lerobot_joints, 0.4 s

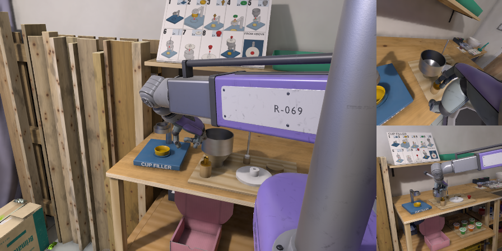R joints -52 81 118 -40 -87 127, 529 394 930, 26 12 -96, 42 -91 0, 38, tips 15 19 122, 23 74 123, 6 71 123, -9 31 79, -18 32 70. Torso joints 711. Camera -269 268 1300, 92 15 -36, 17 -99 3
{"j1.pos": -51.5, "j2.pos": 81.2, "j3.pos": 117.7, "j4.pos": -39.6, "j5.pos": -87.1, "j6.pos": 126.5, "grip.pos": 41, "thumb_x.pos": 15.1, "thumb_y.pos": 18.8, "thumb_z.pos": 122.5, "index_x.pos": 23.2, "index_y.pos": 73.9, "index_z.pos": 123.2, "middle_x.pos": 5.8, "middle_y.pos": 70.6, "middle_z.pos": 123.3, "ring_x.pos": -8.8, "ring_y.pos": 31.5, "ring_z.pos": 78.5, "little_x.pos": -18.2, "little_y.pos": 32.4, "little_z.pos": 70.1, "t1.pos": 710.8}

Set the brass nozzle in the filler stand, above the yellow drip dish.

{"j1.pos": -46.3, "j2.pos": 82.5, "j3.pos": 156.2, "j4.pos": -32.5, "j5.pos": -100.3, "j6.pos": 126.1, "grip.pos": 27, "thumb_x.pos": 15.1, "thumb_y.pos": 23.5, "thumb_z.pos": 122.3, "index_x.pos": 23.2, "index_y.pos": 68.7, "index_z.pos": 123.3, "middle_x.pos": 6.8, "middle_y.pos": 68.9, "middle_z.pos": 123.3, "ring_x.pos": -8.8, "ring_y.pos": 31.5, "ring_z.pos": 77.5, "little_x.pos": -18.1, "little_y.pos": 32.4, "little_z.pos": 71.1, "t1.pos": 710.8}
